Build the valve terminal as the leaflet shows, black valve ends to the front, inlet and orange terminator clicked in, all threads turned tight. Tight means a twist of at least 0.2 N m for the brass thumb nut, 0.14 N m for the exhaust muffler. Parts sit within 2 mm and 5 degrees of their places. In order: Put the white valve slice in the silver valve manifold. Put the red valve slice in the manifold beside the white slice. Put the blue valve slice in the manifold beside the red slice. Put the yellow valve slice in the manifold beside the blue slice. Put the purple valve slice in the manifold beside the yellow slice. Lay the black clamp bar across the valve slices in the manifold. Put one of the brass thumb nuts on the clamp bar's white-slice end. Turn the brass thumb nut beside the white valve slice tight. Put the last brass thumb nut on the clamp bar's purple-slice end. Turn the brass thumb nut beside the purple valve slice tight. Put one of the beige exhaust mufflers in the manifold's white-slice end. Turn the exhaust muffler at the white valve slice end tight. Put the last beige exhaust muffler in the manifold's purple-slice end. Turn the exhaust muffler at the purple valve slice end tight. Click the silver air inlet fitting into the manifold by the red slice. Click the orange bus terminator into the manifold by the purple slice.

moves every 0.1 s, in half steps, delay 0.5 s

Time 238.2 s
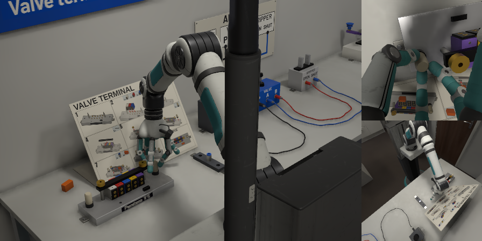C526 R470712605498597476407507536019t500482647i611464630m510514647r490514647l390465632e506597540

R505498495500610502500t500510495i494502505l506502505
R505498495500610500500t500509495i494502505r504492495l506502505
R503498495500610500500i494502505l506502505
R501496494500606502500i494502504m493493495l506502504
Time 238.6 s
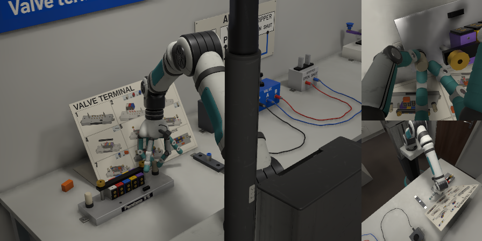C526 R470712605494597477416507554017t500484647i612463630m510513647r491514647l389464631e506597540

R501496494500602502500i495502504m493494495l506502504
R501496496500574500500t500504498i499500500m497497498r502496498l501500501
R500496498500532500500t500499500i504499497m501500500r501500500l496499497
R502498500500480500500r500501500
